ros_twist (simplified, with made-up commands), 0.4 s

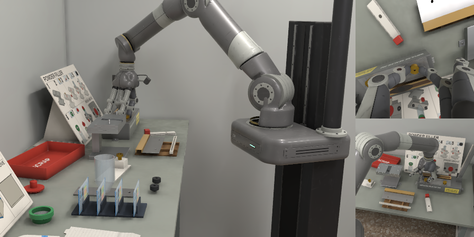R 410 -523 97, 3 4 -100, 69 72 5, 18, tips 0 -22 175, 30 106 172, 0 19 177, -30 106 172. Base. Camera 819 1273 493, -32 -92 -22, -94 33 2

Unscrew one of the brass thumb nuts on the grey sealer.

twist: {linear: {x: -0.001, y: 0.001, z: 0.006}, angular: {x: 0.00, y: 0.00, z: 0.15}}
gripper: {position: 0.021}
thumb: {thumb_x: 0.000, thumb_y: -0.041, thumb_z: 0.015}
index: {index_x: 0.000, index_y: -0.006, index_z: 0.005}
middle: {middle_x: 0.000, middle_y: 0.064, middle_z: 0.027}
ring: {ring_x: 0.000, ring_y: -0.005, ring_z: 0.003}
cmd_vel: {linear: {x: 0.000, y: 0.000}, angular: {z: 0.000}}
